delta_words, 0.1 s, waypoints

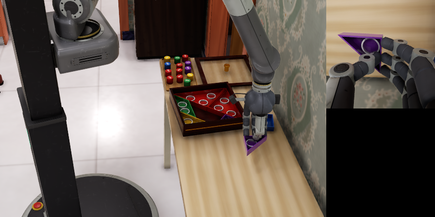R 319 1014 1204, 1 99 -11, 2 11 99, 0, tips 0 -10 175, 30 9 178, 0 9 177, -30 10 177. Base. Camera 1814, 0 60 80, 100 0 0

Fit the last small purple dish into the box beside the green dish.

R left 35 down 1 away 49 cw 26t500529483i500484492m500486493r500485493 B501500500
